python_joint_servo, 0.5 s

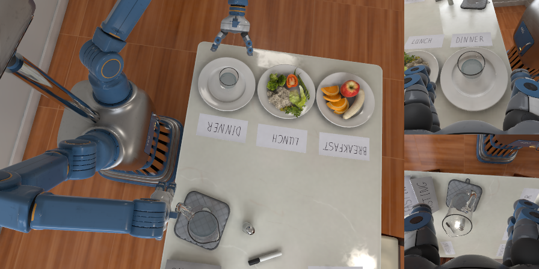R joints -3 -6 -3 108 -21 78 -86, 341 -285 316, 0 0 -100, 0 100 0, 115, tips 0 -72 116, 15 70 117, -15 70 117. L joints 53 42 32 73 12 84 -27, 478 332 176, 3 -82 -57, -100 -2 -2, 115, tips 0 70 116, 15 -69 117, -15 -69 117. Torso joints 66. Camera 443 -215 1100, -3 21 -98, 99 15 0
right.servo_j([-0.046, -0.099, -0.060, 1.883, -0.364, 1.367, -1.508])
right.gripper.move(0.115)
right.move_thumb(0.000, -0.072, 0.116)
right.move_index(0.015, 0.070, 0.117)
right.move_middle(-0.015, 0.070, 0.117)
left.servo_j([0.921, 0.725, 0.567, 1.277, 0.201, 1.470, -0.472])
left.gripper.move(0.115)
left.move_thumb(0.000, 0.070, 0.116)
left.move_index(0.015, -0.069, 0.117)
left.move_middle(-0.015, -0.069, 0.117)
torso.move(0.066)

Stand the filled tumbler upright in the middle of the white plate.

left.servo_j([0.919, 0.718, 0.569, 1.267, 0.205, 1.486, -0.464])
left.move_thumb(0.000, 0.072, 0.116)
left.move_index(0.015, -0.071, 0.117)
left.move_middle(-0.015, -0.071, 0.117)
